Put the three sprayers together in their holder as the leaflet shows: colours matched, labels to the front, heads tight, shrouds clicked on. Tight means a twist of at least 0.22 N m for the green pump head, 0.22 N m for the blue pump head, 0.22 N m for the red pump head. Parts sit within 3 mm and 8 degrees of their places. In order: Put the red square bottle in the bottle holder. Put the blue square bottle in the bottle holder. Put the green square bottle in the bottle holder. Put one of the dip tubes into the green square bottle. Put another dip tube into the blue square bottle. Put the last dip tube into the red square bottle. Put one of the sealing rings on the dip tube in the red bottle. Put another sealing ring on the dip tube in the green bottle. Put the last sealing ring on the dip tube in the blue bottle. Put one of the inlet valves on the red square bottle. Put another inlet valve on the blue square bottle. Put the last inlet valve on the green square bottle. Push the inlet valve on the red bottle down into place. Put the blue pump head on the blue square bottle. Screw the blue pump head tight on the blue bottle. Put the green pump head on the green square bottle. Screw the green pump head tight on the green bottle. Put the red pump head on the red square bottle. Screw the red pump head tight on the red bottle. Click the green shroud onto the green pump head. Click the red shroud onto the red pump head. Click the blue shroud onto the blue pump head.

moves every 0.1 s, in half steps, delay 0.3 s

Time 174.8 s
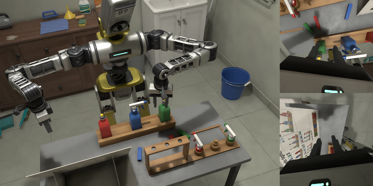C542 R387708429501600500448500586034e344672484 L520721467499600500400499496044e578668511

L591526479500414500497
L590526480498414501500
L590528480498414501500e513508532
L589528479500414500500e508504523
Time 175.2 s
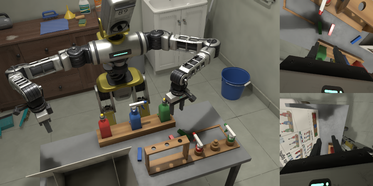C542 R387707429501600500448500586034e344672484 L539727462499600499423499436043e583671521

L589528479501412502500e507504517
L589528479499412503500
L590526480498414501500
L590526480500414500500
